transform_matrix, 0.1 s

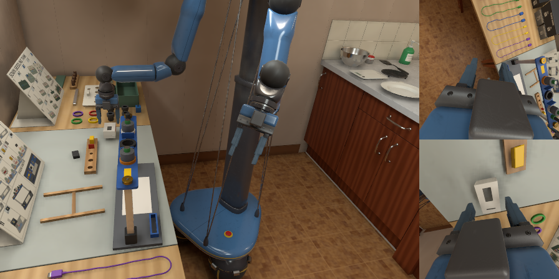R 461 -358 84, 0 0 -100, 83 -56 0, 70. L 541 465 363, 56 14 -81, 47 -87 18, 51. Base. Camera 1109 849 813, -64 -57 -52, -70 71 8
right matrix: 0.564 0.826 -0.003 0.461 0.826 -0.564 0.001 -0.358 -0.001 -0.003 -1.000 0.084; gripper: 0.070
left matrix: 0.682 0.466 0.564 0.541 0.479 -0.867 0.137 0.465 0.553 0.177 -0.814 0.363; gripper: 0.051
base: 0.000 0.000 0.000

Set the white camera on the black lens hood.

right matrix: 0.565 0.825 -0.003 0.461 0.825 -0.565 0.001 -0.358 0.000 -0.003 -1.000 0.072
left matrix: 0.682 0.466 0.564 0.541 0.479 -0.867 0.136 0.465 0.553 0.177 -0.814 0.363
